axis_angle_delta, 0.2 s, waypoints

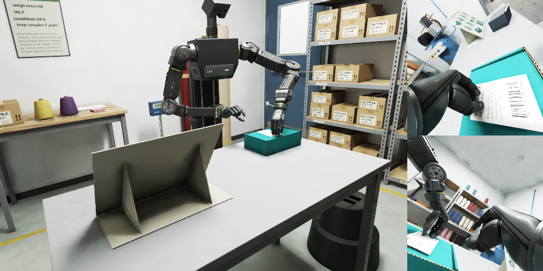R 376 3 961, 84 22 -49, 52 -7 85, 12, tips 13 22 105, 13 56 106, 6 37 62, -9 34 55, -18 33 50. L 507 108 892, 3 -4 -100, -62 78 -5, 13, tips 12 -26 104, 17 -52 105, 4 -52 106, -11 -53 102, -23 -54 92. Base. Camera 1536 -723 1281, -88 37 -29, 40 91 -5

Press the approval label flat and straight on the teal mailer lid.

right position: 0.0 -0.9 0.5; rotation: -0.88 0.46 -0.11 0.6; gripper: 1.2; thumb: 0.0 0.0 0.0; index: 0.0 0.0 0.0; middle: 0.0 0.0 0.0; ring: 0.0 0.0 -0.1; little: 0.1 0.0 -0.1
left position: 0.0 0.1 -0.8; rotation: -0.96 -0.28 0.08 0.3; gripper: 1.5; thumb: 0.0 0.3 0.1; index: 0.0 0.0 0.0; middle: 0.0 0.0 0.0; ring: 0.0 0.0 0.0; little: 0.0 0.0 0.0
base: 0.0 0.0 0.0
